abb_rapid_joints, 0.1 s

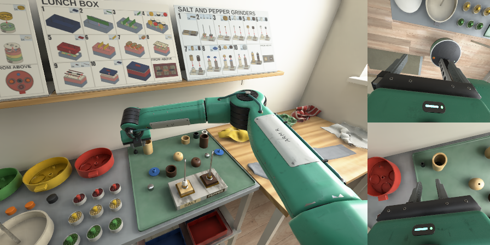R joints 100 19 -104 85 -108 70 73, 731 -46 126, 49 -3 -87, -3 -100 1, 37. L joints 139 80 -97 128 124 -116 55, 336 383 336, 0 0 -100, 0 -100 0, 110. Torso joints 600. Base. Head -22 30. Camera 139 -32 566, 80 -32 -50, -37 -93 0
T_ROB_R: MoveAbsJ [99.9,19.0,-104.4,85.4,-108.4,70.0,73.4], vmax, fine, tool0;
T_ROB_R: g_MoveTo 36.6;
T_ROB_L: MoveAbsJ [138.8,80.3,-97.3,127.8,123.7,-115.9,55.0], vmax, fine, tool0;
T_ROB_L: g_MoveTo 110.0;
Set_torso [599.9];
Set_base [0.0,0.0,0.0];
Set_head [-21.9,30.0];

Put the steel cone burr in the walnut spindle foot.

T_ROB_R: MoveAbsJ [96.0,12.2,-104.3,69.9,-108.7,68.2,70.8], vmax, fine, tool0;
T_ROB_L: MoveAbsJ [138.8,80.3,-97.3,127.8,123.8,-115.9,55.1], vmax, fine, tool0;
Set_base [0.0,-0.1,0.0];
Set_head [-21.9,30.1];
